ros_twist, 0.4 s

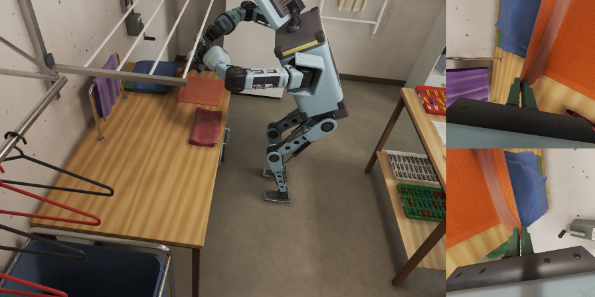R 669 -112 966, 68 0 -73, 73 -2 68, 5. L 676 117 966, 69 1 -73, -73 0 -69, 6. Base. Camera 321 1770 1994, 5 -73 -69, -99 -12 6

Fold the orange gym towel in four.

right_twist: {linear: {x: -0.116, y: -0.001, z: -0.036}, angular: {x: -0.01, y: 0.02, z: -0.02}}
right_gripper: {position: 0.000}
left_twist: {linear: {x: -0.117, y: 0.000, z: -0.036}, angular: {x: -0.02, y: 0.01, z: 0.00}}
left_gripper: {position: 0.007}
cmd_vel: {linear: {x: 0.000, y: 0.000}, angular: {z: 0.000}}
